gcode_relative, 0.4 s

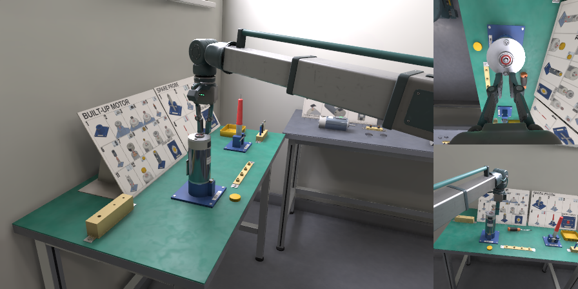R 807 -346 211, 0 0 -100, 100 8 0, 12. Base. Camera 452 498 500, 33 -88 -35, -93 -35 2

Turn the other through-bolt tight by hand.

G91 G1 X4.7 Y2.8 Z0.0 A0.0 B0.0 C31.2 S7.4
